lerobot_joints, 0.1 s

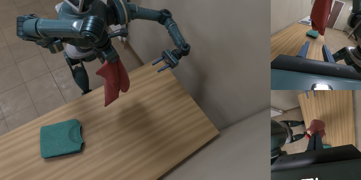R joints 147 11 -119 56 -23 99 -47, 446 -41 1378, 0 31 -95, 100 1 0, 3. L joints 42 68 -40 91 -28 75 -83, 446 245 1099, 2 -98 -17, -100 -2 0, 45. Torso joints 430. Base. Camera 846 -243 2010, -33 29 -90, 53 85 8
{"right_j1.pos": 146.5, "right_j2.pos": 11.1, "right_j3.pos": -119.4, "right_j4.pos": 55.9, "right_j5.pos": -22.8, "right_j6.pos": 98.7, "right_j7.pos": -47.2, "right_grip.pos": 3, "left_j1.pos": 42.0, "left_j2.pos": 67.7, "left_j3.pos": -40.1, "left_j4.pos": 91.2, "left_j5.pos": -27.9, "left_j6.pos": 74.6, "left_j7.pos": -82.6, "left_grip.pos": 41, "t1.pos": 429.7, "forward.pos": 0.0, "left.pos": 0.0, "turn_left.pos": 0.0}

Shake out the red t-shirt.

{"right_j1.pos": 147.2, "right_j2.pos": 12.8, "right_j3.pos": -120.0, "right_j4.pos": 60.4, "right_j5.pos": -22.6, "right_j6.pos": 95.9, "right_j7.pos": -46.7, "right_grip.pos": 5, "left_j1.pos": 42.1, "left_j2.pos": 67.7, "left_j3.pos": -40.1, "left_j4.pos": 91.3, "left_j5.pos": -27.9, "left_j6.pos": 74.5, "left_j7.pos": -82.4, "left_grip.pos": 41, "t1.pos": 429.0, "forward.pos": -0.2, "left.pos": -0.1, "turn_left.pos": 0.0}
